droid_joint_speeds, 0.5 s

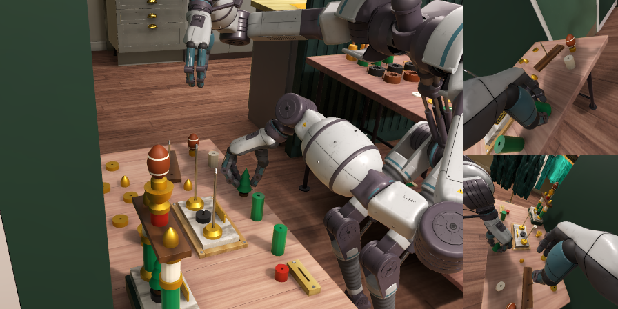R joints 96 57 -46 118 88 -79 1, 654 -182 296, 0 0 -100, 58 82 0, 47, tips 21 24 153, 34 91 155, 9 92 155. L joints 78 38 -65 129 34 -82 47, 578 -15 48, -1 0 -100, -86 51 0, 25, tips 21 -32 153, 34 -77 155, 9 -79 154. Torso joints 379. Base. Camera 1096 944 698, -39 -79 -47, -91 41 6

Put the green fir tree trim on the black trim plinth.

[0.00, 0.00, 0.00, 0.00, 0.00, 0.00, 0.00, 0.60, 0.000, 0.000, 0.000, 0.000, 0.000, 0.000, 0.000, 0.000, 0.000, 0.10, 0.00, 0.13, 0.08, 0.13, -0.20, 0.08, 0.92, 0.000, -0.003, -0.001, 0.000, 0.003, -0.001, 0.000, 0.002, -0.001, 0.000, 0.000, 0.000, 0.000]
